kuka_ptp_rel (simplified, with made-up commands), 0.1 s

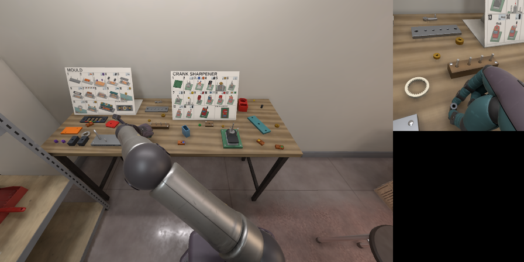R joints -62 56 -25 65 -26 39 117, 603 467 807, 28 37 -88, 79 -61 0, 1, tips 15 35 123, 17 57 126, 7 44 68, -9 40 60, -21 40 54. Torso joints 529. Base. Head 0 45. Camera 23 156 1417, 71 0 -71, 0 -100 0

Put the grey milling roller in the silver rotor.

GRIP(0.0)
SET_thumb({thumb_x 0.8, thumb_y -0.7, thumb_z 1.1})
SET_middle({middle_x 0.0, middle_y 0.0, middle_z -1.8})
SET_ring({ring_x 0.1, ring_y 0.8, ring_z -1.4})
SET_little({little_x -0.3, little_y 0.8, little_z -1.1})
